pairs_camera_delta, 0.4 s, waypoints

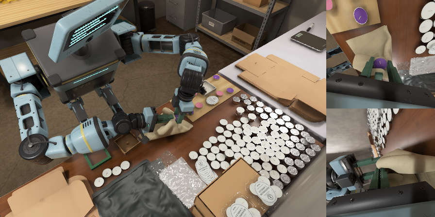R 30 40 866, 92 -8 38, -22 70 68, 3. L 64 37 879, -18 69 70, 22 72 -65, 36. Base. Camera 789, -2 -65 -76

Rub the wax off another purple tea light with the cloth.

R: position x=+1 y=+0 z=+1 rotation rx=-0.1 ry=+0.0 rz=+0.1 grip=+1 | L: position x=+0 y=+2 z=-1 rotation rx=+1.5 ry=-5.2 rz=-5.0 grip=-5
